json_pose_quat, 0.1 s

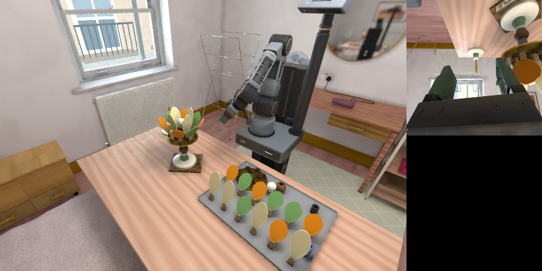R 308 -92 1086, 1 -58 -82, 99 15 -9, 70. Base. Camera 1068 467 1573, -61 -58 -54, -69 73 -1
{"arm": {"position": [0.308, -0.092, 1.086], "rotation": [0.200, 0.612, 0.730, -0.229], "gripper": 0.070}, "base": [0.000, 0.000, 0.000]}

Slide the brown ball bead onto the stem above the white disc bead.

{"arm": {"position": [0.309, -0.041, 1.071], "rotation": [0.192, 0.592, 0.754, -0.210]}}
